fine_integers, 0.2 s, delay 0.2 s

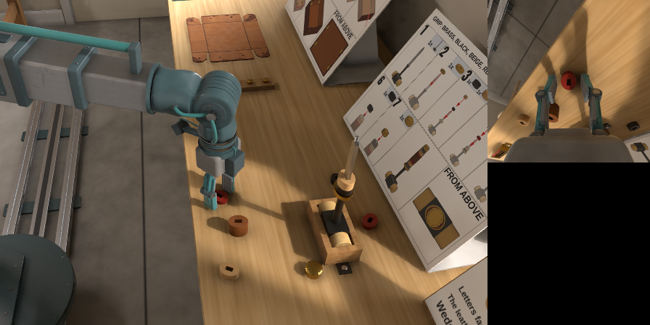R 637 -202 16, 0 0 -100, 72 70 0, 43. Camera 570 -795 703, 13 69 -71, 99 -17 2
63723,-20173,1639,12216,28942,22,4286

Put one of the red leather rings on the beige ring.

63714,-20172,1646,12216,28941,26,1891
